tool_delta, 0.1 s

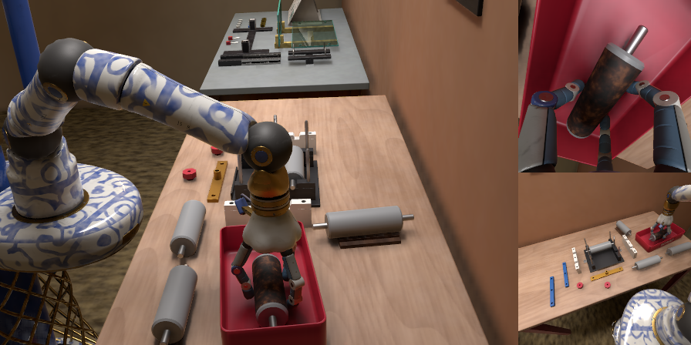R -10 594 772, 0 100 -2, 100 0 5, 69, tips 0 -43 150, 35 22 147, -37 22 147. Base. Camera 627, -3 44 90, 100 6 0

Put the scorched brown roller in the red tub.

R500500488500500500517t500491497i510505499m491505499 B500500500
